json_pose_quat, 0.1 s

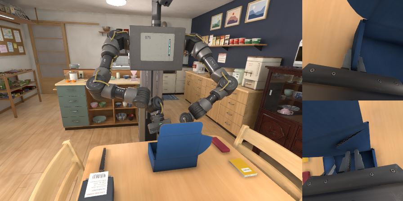R 524 -18 853, 49 22 -85, 9 -98 -20, 12. L 465 149 732, 48 2 -87, 4 -100 0, 9. Base. Camera 1139 -186 1290, -94 14 -31, 14 99 2
{"right": {"position": [0.524, -0.018, 0.853], "rotation": [0.109, -0.960, -0.019, -0.255], "gripper": 0.012}, "left": {"position": [0.465, 0.149, 0.732], "rotation": [0.007, -0.968, -0.020, -0.250], "gripper": 0.009}, "base": [0.000, 0.000, 0.000]}

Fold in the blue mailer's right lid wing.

{"right": {"position": [0.492, -0.023, 0.850], "rotation": [0.080, -0.963, -0.018, -0.258]}, "left": {"position": [0.466, 0.148, 0.729], "rotation": [0.007, -0.965, -0.018, -0.260], "gripper": 0.000}}
